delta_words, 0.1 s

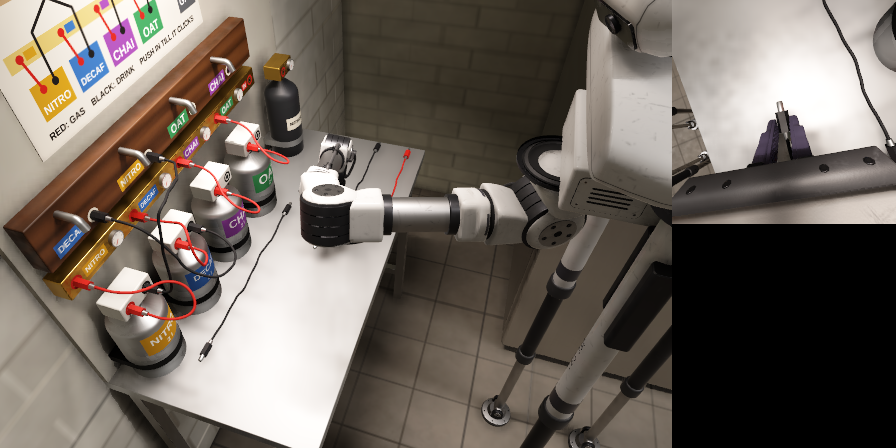R -71 926 838, -20 91 -35, -87 -1 49, 17. Base. Camera 987, -3 73 69, 100 4 0

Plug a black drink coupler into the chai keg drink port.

R left 12 up 33 cw 9 close 17 B500500500
